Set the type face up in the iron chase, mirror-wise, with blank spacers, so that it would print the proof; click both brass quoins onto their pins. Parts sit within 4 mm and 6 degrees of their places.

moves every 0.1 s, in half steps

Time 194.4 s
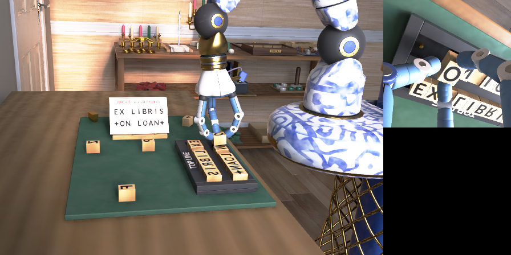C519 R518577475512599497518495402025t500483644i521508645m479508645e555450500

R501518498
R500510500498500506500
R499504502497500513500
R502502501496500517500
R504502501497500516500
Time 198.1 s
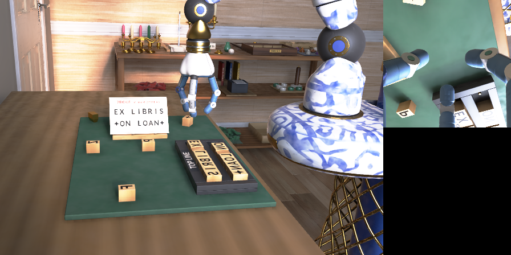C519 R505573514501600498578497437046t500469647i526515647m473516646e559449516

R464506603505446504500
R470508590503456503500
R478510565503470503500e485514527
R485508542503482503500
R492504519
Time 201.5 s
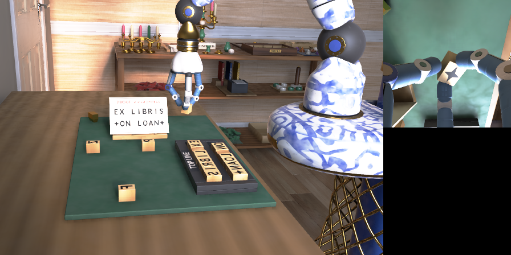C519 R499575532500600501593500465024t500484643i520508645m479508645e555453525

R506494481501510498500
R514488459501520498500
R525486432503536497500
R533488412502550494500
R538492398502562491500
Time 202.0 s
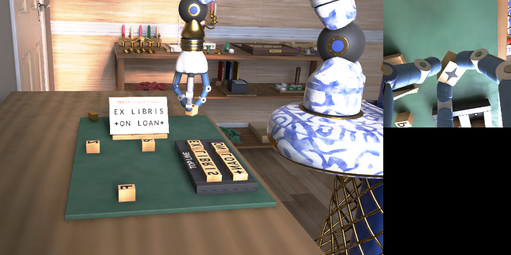C519 R503572519502600503582500443024t500484643i520508645m479508645e557450517

R540494392501568490500
R540498389499570489500
R541502388498570490500
R536508399497562492500
R532510414498550493500
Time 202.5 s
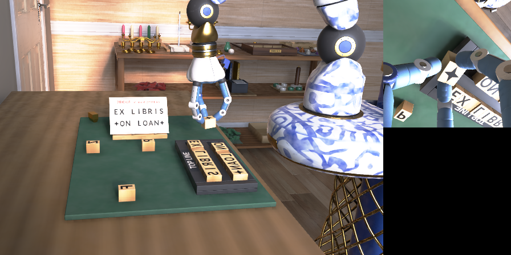C519 R514572491510599499535495407024t500484643i520508645m479508645e559448505

R522510437497536495500
R514510459497522497500
R509506481
R502502494498504499500
hold
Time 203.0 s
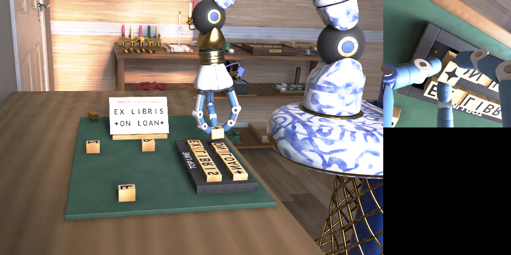C519 R517574481512599496517493402024t500484643i520507645m479508645e557449502

hold
hold
hold
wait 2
R500514497500498500500
R501526496498498499500
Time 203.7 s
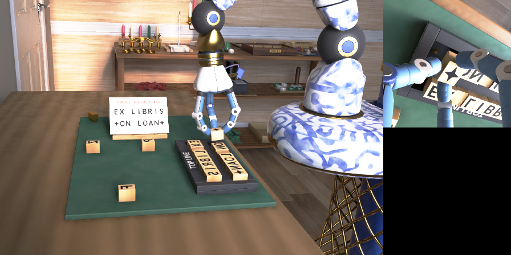C519 R517576481513599495518493402024t500484643i520507645m479508645e556449502

R500526497
R500518500
R500510500499500507500
R500504500497500513500
R502500501496500517500
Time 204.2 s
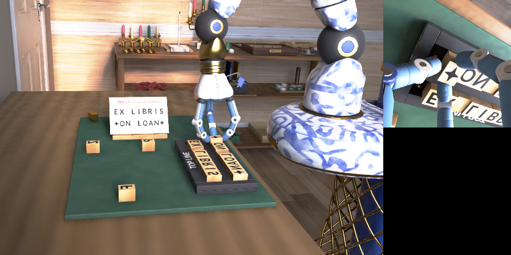C519 R517580480507599493518492402024t500484643i520507645m479508645e554450502

R504502501497500516500
R506506500499500510500
R503508500
R501508496
R501508493
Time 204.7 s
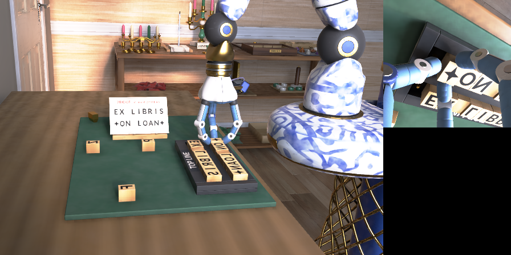C519 R518582480501600493519492402024t500484643i520507645m479508645e556449502

hold
hold
hold
R501500498
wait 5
Ri491499497m509498497
Rt500497501i494500498m507500498
Rt500492502i500504500m501503500
Rt500488503i505507501m496506501
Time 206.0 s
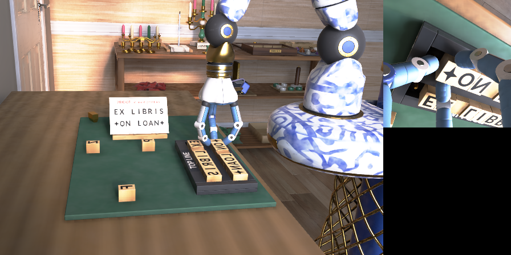C519 R518582479501600493519492402029t500479645i521508645m478508645e555450502

Rt500490502i506507501m496506501
Ri505507501m497507501
Ri502503501m499504501
R499496502t500497501m500502501
R499490502t500496501
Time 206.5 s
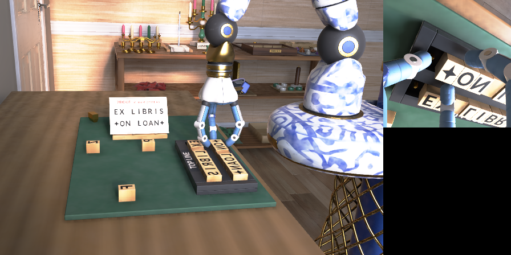C519 R518582479501600493519492402043t500471646i526515647m474515647e556450502

R500478500t500498501
R502466504t500498500i501501500m499500500
R498462533500508500500
R492462567500520500500
R480466599503532500500
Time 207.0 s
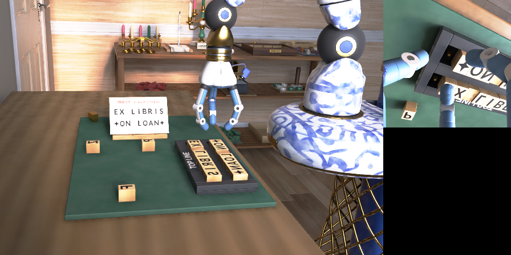C519 R517573489500600492509492401046t500469647i527516647m474515647e564446504

R466468616503542500500
R452476623506550500500
R443484625506554500500
R434492620507554498500
R427498619505556497500
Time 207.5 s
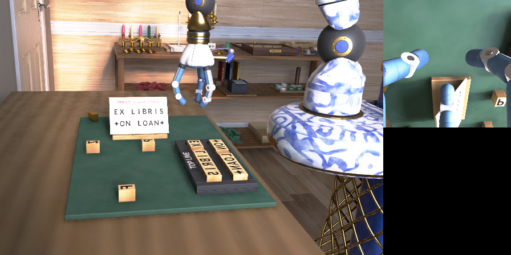C519 R503568520499600496465496407046t500469647i527516647m474515647e562447512

R419508612504554498500
R414514603506552500500
R414522587506546500500
R419526570504538498500
R438526547503524500500
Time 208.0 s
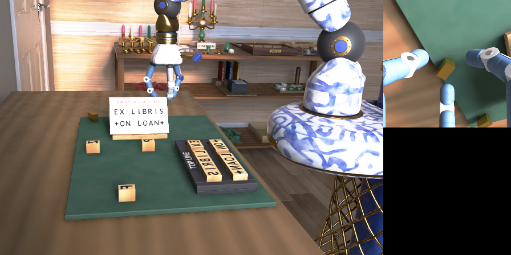C519 R483572544501600499431500428046t500469647i527516647m474515647e544458521

R455520527503514500500
R475512510502506501500
hold
hold
hold
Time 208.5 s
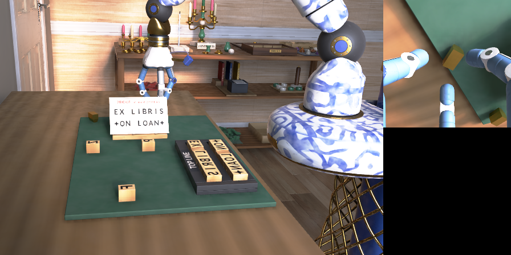C519 R479575546500600500428500431046t500469647i527516647m474515647e539463522

R499518502
R497534503
R497540500
R498532499t500503500i497498500m503498500
R501522498t500508500i493495500m508495500
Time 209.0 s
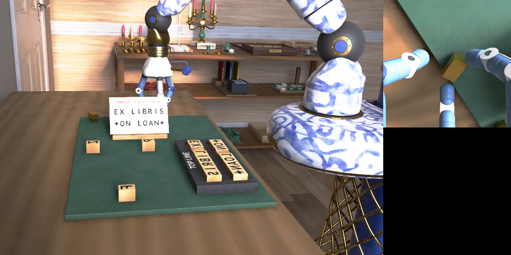C519 R478582546500600500428500431043t500470647i525515647m475514647e536466523

R500512500t500512500i489494500m510494500
R500504500t500502500i497498499m504498499
Rt500502498i494497497m506497496
Rt500504497i490496495m511495494
Ri490495495
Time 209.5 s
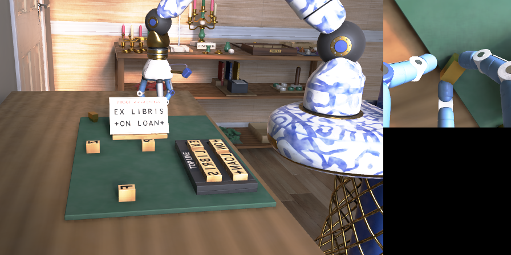C519 R478583546500600500428500431028t500480644i521510646m480509646e535467524

hold
R500498500
R500488500
R500476500
R500460500
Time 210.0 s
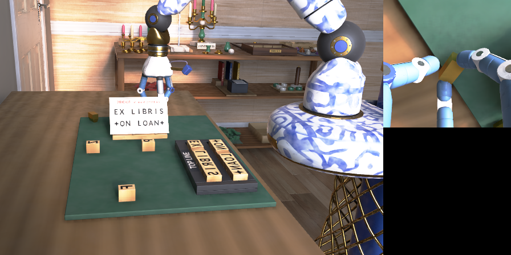C519 R478580546500600500428500431025t500482644i521508645m480507645e536466523

R500452500
R502466501
R500486500
hold
hold
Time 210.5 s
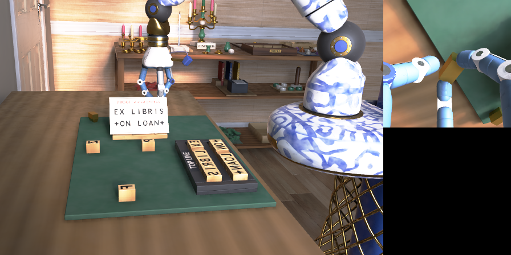C519 R478575546500600500428500431025t500482644i521508645m480507645e539463522

hold
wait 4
R522494490500492500500
R545490475500484500500
R569486454497472500500
R579486436496462499500
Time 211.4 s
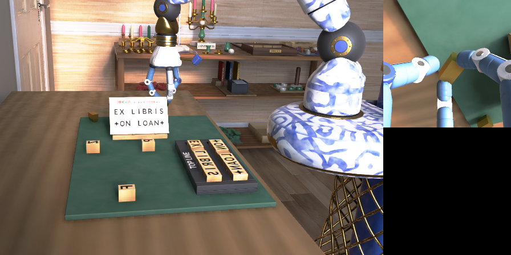C519 R486573541500600499436499423025t500482644i521508645m480507645e545458521

R586488416495452496500
R586492400497446495500
R581496390497442495500
R574498387495440493500
R563500380495440493500
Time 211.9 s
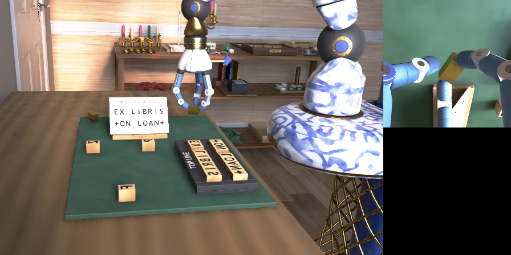C519 R507572516504600497478498402025t500482644i521508645m480507645e559449512

R555504378495442493500
R543508386497452495500
R528510397497460495500
R513510421497472497500
R505508449497484497500
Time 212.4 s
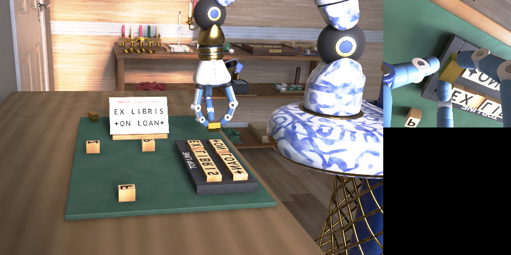C519 R516574489509600498518497402025t500482644i521508645m480507645e560448505

R501504474
hold
R498498499
hold
hold
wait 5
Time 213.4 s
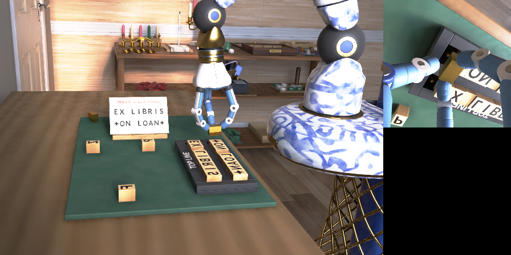C519 R516574485510600497520495402025t500482644i521508645m480507645e558448504

R501512498
R500524497
R500526497
R501518498
R500510500499500507500
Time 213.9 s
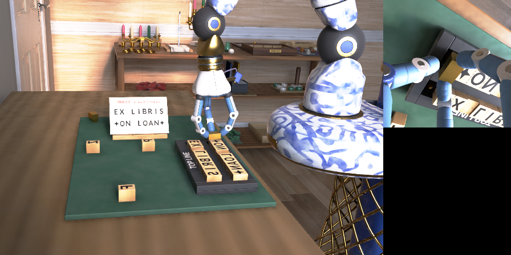C519 R516579485510600497520495402025t500482644i521508645m480507645e554450504

R502506501497500513500
R504504501497500513500
R504506501498500509500
R500506500
R500506500
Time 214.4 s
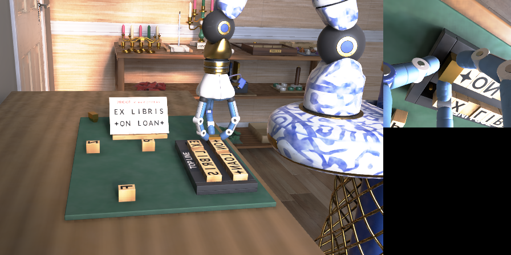C519 R516581485501600495521495402025t500482644i521508645m480507645e556449504

R500504500
hold
hold
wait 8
Rt500499500i491499497m509499497
Rt500496501i496502499m504502499
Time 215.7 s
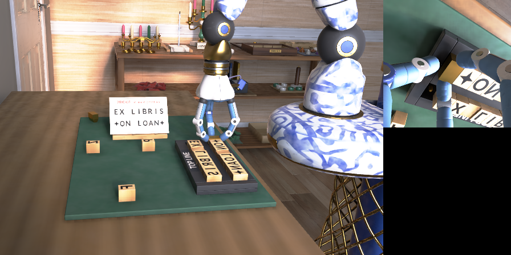C519 R516581485501600495521495402026t500481644i521508645m480507645e556450504

Rt500491503i502505501m497505501
Rt500490502i504506501m495507501
Ri504506501m495507501
Rt500497501
R500498500m499501500
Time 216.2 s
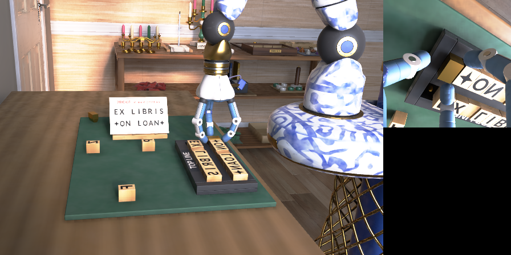C519 R516581485501600495521495402043t500471647i525515646m474515647e556450504

R500492500i500500501
R500484500
R500472500i500499500
R492458506500502500500t500498500i502501500m499501500
R470444519502508501500
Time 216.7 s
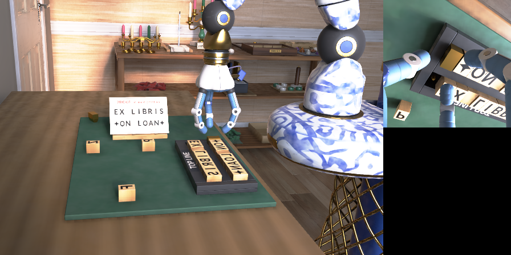C519 R515574486501600495520495402044t500470647i526515647m474515647e561447504

R446438532502518501500
R421436546501528498500
R406440554501536498500
R397450559503540500500
R392462561502542501500
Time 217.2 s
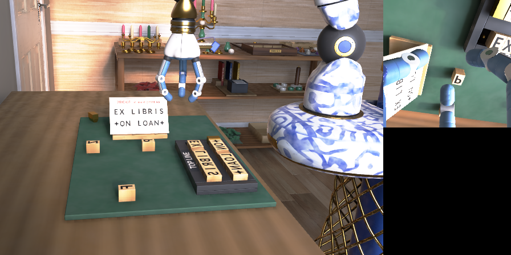C519 R493559499500600497491497400046t500469647i527516647m473516647e560448507

R391476562502544501500
R391488565503546500500
R389498565503548500500
R390508564503548500500
R390518564502546501500
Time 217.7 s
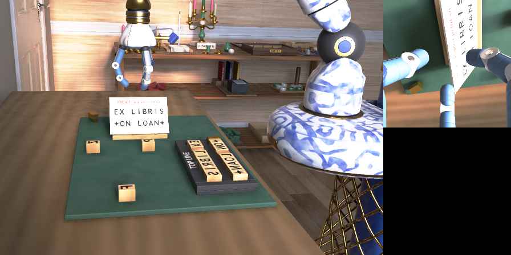C519 R465557516501600498451499413046t500469647i527516647m473516647e541459512

R391530562502544501500
R394544562502542501500
R405554555502538501500
R419560549503530503500
R437556536503522503500
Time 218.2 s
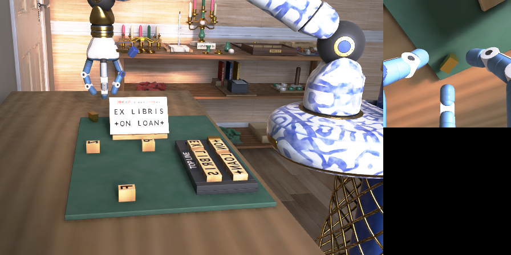C519 R441569530501600500426500433046t500469647i527516647m473516647e520485517

R459544523502514501500
R475530513
R489514506500502503500
hold
hold
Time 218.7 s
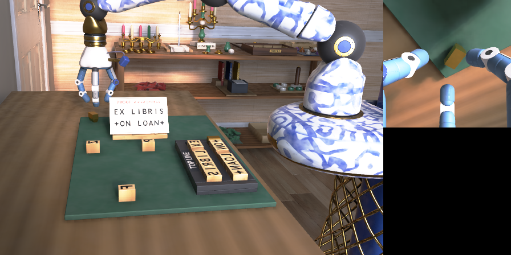C519 R436575533500600500422500437046t500469647i527516647m473516647e515496518

hold
R500518497500502500500
R500534497500504500500
R500540497500504500500
R498534499t500504500i497498500m502498500
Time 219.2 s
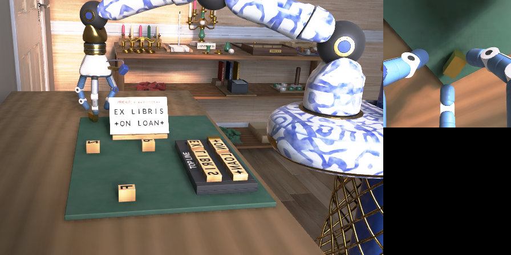C519 R436581532500600500421500439046t500469647i527516647m473516647e514498518

R500524500t500509500i492495500m507496500
R500512500t500512500i489493500m510494500
R500504500t500503499i496498499m503498499
Rt500504497i493496496m506496497
Rt500506496i489495494m510495495
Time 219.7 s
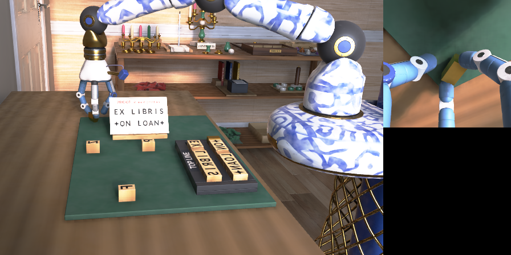C519 R436584532500600500421500439029t500480645i521510646m479511646e513500518

Ri489495495m511495495
Rt500504499m511496496
hold
R500488500
R500476500
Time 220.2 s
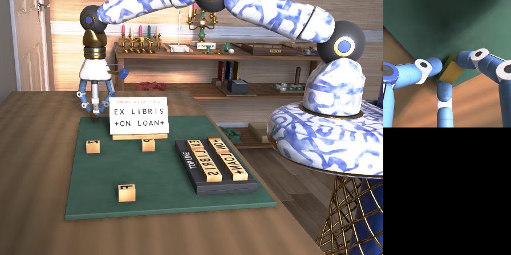C519 R436582532500600500421500439023t500485643i520508645m479508645e514499518

R500460500
R501452498
R503464500
hold
R500498500
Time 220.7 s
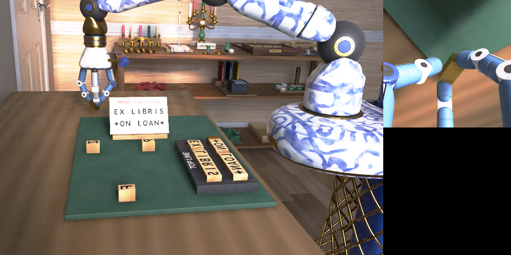C519 R436575532500600500421500439023t500485643i520508645m479508645e515496518

hold
R500498500
hold
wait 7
R515482497500496500500
R534462495500492500500
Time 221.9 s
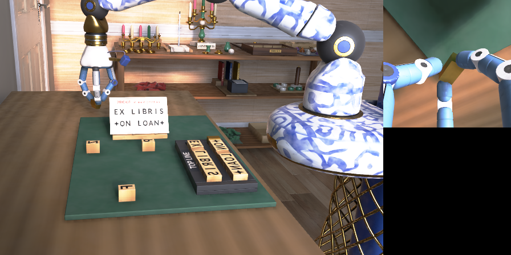C519 R438573532500600500422500437023t500485643i520508645m479508645e516494518

R559446487498484499500
R574440479498474499500
R590438466498464499500
R602446456497458497500
R608458445497454495500e581412477
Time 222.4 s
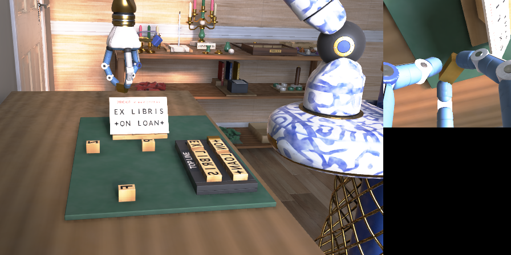C519 R460559524500600498443499418023t500485643i520508645m479508645e532468516

R607470437497450495500
R604484431497448495500
R604498426497448495500
R598512420497448495500
R593524416497448495500
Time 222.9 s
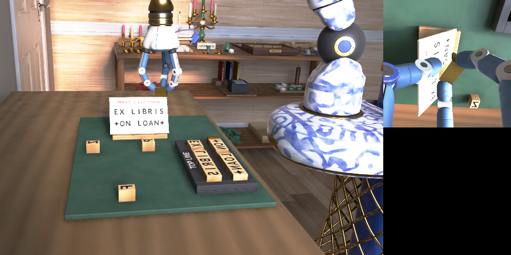C519 R486558505505600497485498401023t500485643i520508645m479508645e551452510

R586538416497452495500
R577548416498458496500
R561556423498464496500
R545556436500474497500
R526546454500484497500
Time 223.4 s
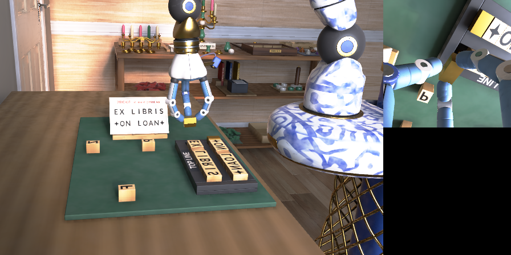C519 R502571486508600499517498401023t500485643i520508645m479508645e553451504

R516532469498492499500
R507516485498496499500
hold
hold
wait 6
R500504500
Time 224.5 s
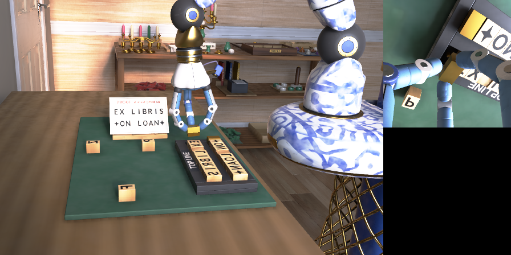C519 R503574483509600499519497402023t500485643i520508645m479508645e550452503

R502508501500500503500
R502514501
R501516498
R500518497
R498516499
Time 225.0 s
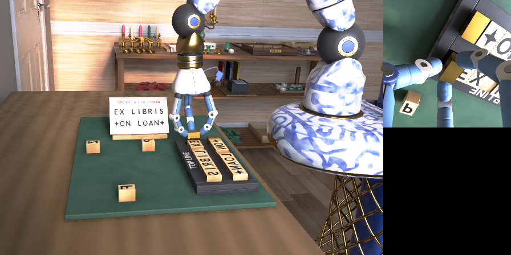C519 R504578483508600499520497402023t500485643i520508645m479508645e548453502

R500510500499500507500
R502506501500500513500
R504504501498500511500
R502506501498500509500
R502506501
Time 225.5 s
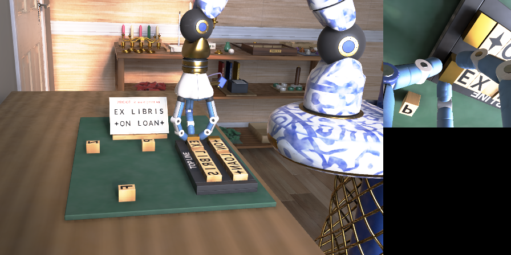C519 R504580483500600498520498402023t500485643i520508645m479508645e550453502

R502506501
R500504500
hold
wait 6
Rm510498496
Rt500496501i494500498m506500498
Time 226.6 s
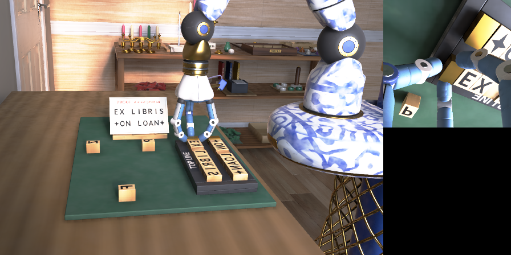C519 R504581483500600498520498402023t500485643i520508645m479508645e549453502

Rt500490502i501504500m500504500
Rt500487503i505506501m496506501
Ri505506501m496506501
Ri504505501m496505501
Ri501502500m498502500
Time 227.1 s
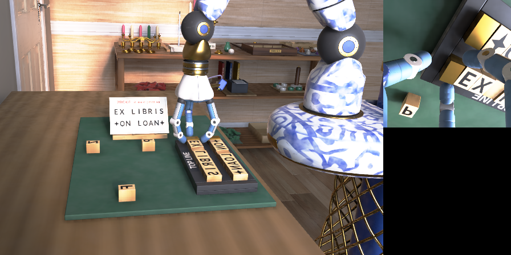C519 R504581483500600498520498402041t500472646i525514646m475514647e549453502

R500494500
R500486500
R500474500
R503470500t500503500i498499500m502498500
R501478498t500505500i496498500m504498500
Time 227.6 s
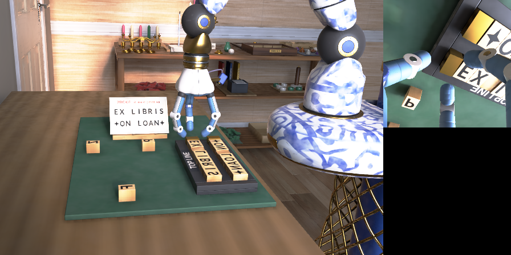C519 R504577483499600497520498402041t500472647i525514646m475515646e553451502

Rt500505500
R498500496t500505500i496498500m504498500
R500500494503500500500t500505500i496498500m504498500
R502500494t500505500i496498500m504498500
R501502496t500505500i496498500m504498500
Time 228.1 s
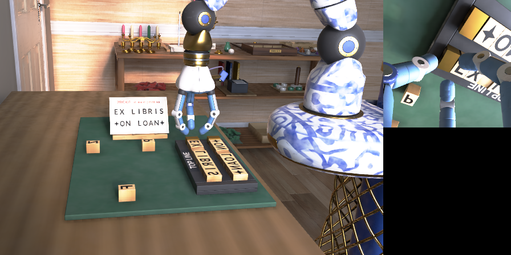C519 R504576481500600499520499402027t500480647i519511646m481511646e553451501

R501502496t500505500i496497500m504498500
R500502494501500498500t500505500i496497500m504497500
Rt500505500i496497500m504497500
R500502497503500500500t500505500i496498500m504497500
Ri496498500m504498500
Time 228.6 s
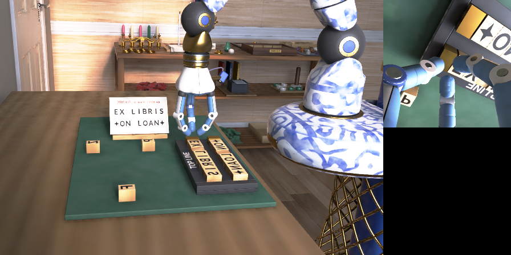C519 R504576481500600500520500402013t500488647i513508647m486508646e552451500

Ri496498500m504498500
Ri499499500m501499500
Rt500504498i495497497m505497497
R501500498t500499500i498499500m502499500
Rt500502499i497498499m503498499
